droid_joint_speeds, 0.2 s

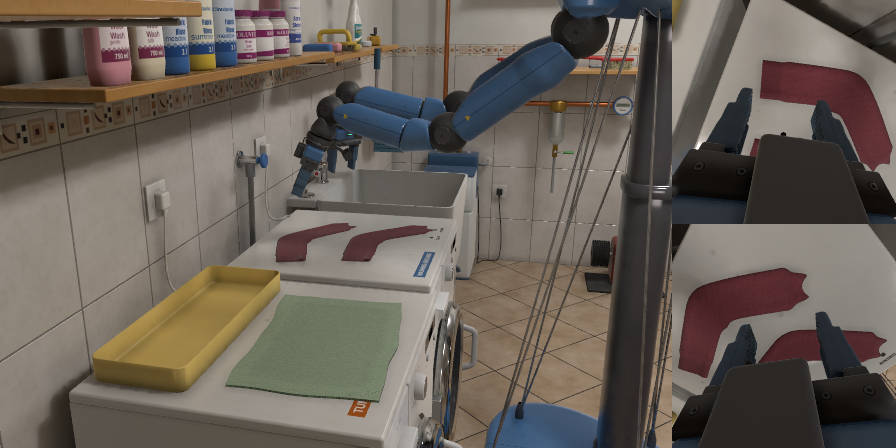R joints -8 48 56 -7 -97 44, 718 -154 1050, 14 -11 -98, -61 -79 0, 64. L joints -11 45 59 -10 -82 26, 756 128 1047, 39 11 -91, 27 -96 0, 64. Torso joints 779. Base. Camera 150 1791 1471, 28 -92 -29, -96 -29 -2

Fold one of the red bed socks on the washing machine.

[0.00, 0.02, -0.05, 0.00, 0.03, 0.00, 0.32, 0.00, 0.00, -0.01, 0.00, 0.01, 0.00, 0.32, -0.095, 0.000, 0.000, 0.00]
